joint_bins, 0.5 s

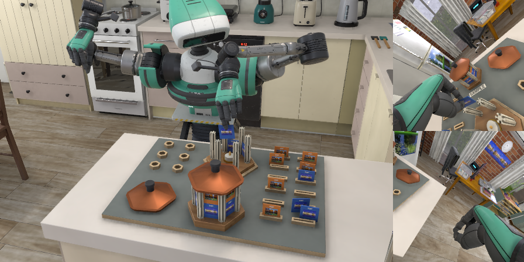R joints 147 79 -84 116 -85 105 -137, 399 -325 287, 0 0 -100, 99 -12 0, 0, tips 13 40 123, 19 50 125, 6 44 68, -10 41 60, -22 40 55. L joints -28 127 63 114 81 -77 61, 535 208 191, 10 14 -99, -99 -8 -11, 0, tips 15 -38 124, 17 -52 125, 7 -44 65, -10 -42 58, -22 -41 53. Torso joints 186. Base. Camera 1543 412 718, -85 -25 -47, -27 96 -3

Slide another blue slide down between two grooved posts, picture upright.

128 128 128 128 128 128 128 0 128 128 128 128 128 128 128 128 128 128 128 128 128 128 128 126 131 127 125 130 128 126 1 128 128 128 128 128 128 128 128 128 128 128 128 128 128 128 128 128 128 128
